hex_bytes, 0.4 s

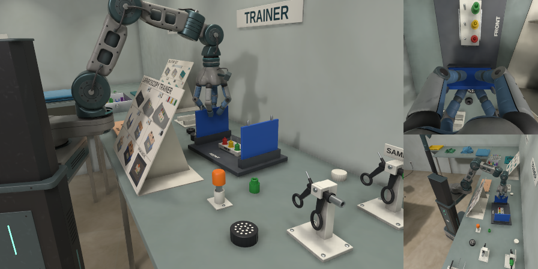R 25 256 1080, -2 100 1, -97 -2 23, 32, tips 0 -25 157, 26 0 157, 0 25 157, -25 0 157. Base. Camera 390, -1 30 95, 100 5 0

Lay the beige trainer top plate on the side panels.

7B889467B8007FB8E4B318007658008A68007FF8008A8800764800800800800800
